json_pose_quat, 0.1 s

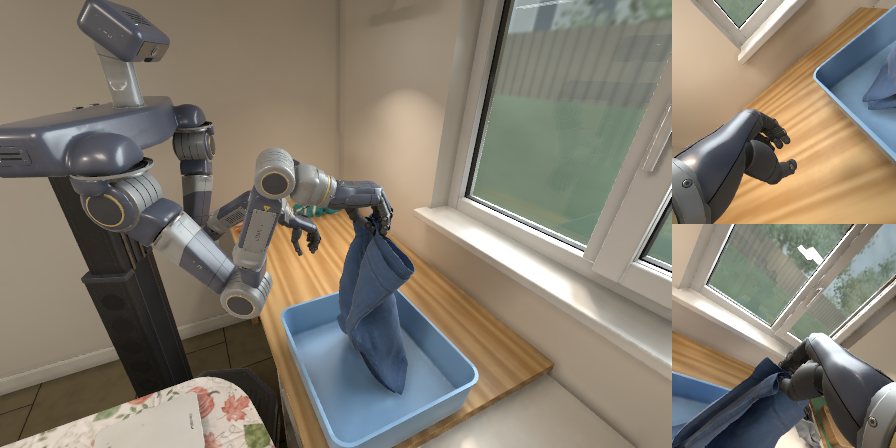R 568 -236 1245, 45 8 -89, 88 15 46, 0, tips 14 37 125, 22 51 126, 5 52 126, -13 47 122, -28 49 109. L 414 66 1002, 0 0 -100, -94 -34 0, 25, tips 15 -27 125, 21 -67 125, 4 -67 125, -13 -67 122, -28 -70 109. Base. Camera 438 -789 1542, 7 88 -46, 100 -8 0
{"right": {"position": [0.568, -0.236, 1.245], "rotation": [0.151, 0.628, 0.742, 0.179], "gripper": 0.000, "thumb": [0.014, 0.037, 0.125], "index": [0.022, 0.051, 0.126], "middle": [0.005, 0.052, 0.126], "ring": [-0.013, 0.047, 0.122], "little": [-0.028, 0.049, 0.109]}, "left": {"position": [0.414, 0.066, 1.002], "rotation": [0.001, -0.817, 0.577, -0.001], "gripper": 0.025, "thumb": [0.015, -0.027, 0.125], "index": [0.021, -0.067, 0.125], "middle": [0.004, -0.067, 0.125], "ring": [-0.013, -0.067, 0.122], "little": [-0.028, -0.070, 0.109]}, "base": [0.000, 0.000, 0.000]}

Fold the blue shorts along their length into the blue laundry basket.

{"right": {"thumb": [0.019, 0.068, 0.110], "index": [0.019, 0.032, 0.117], "middle": [0.005, 0.042, 0.121]}, "left": {"position": [0.413, 0.066, 1.002], "index": [0.021, -0.066, 0.125]}}
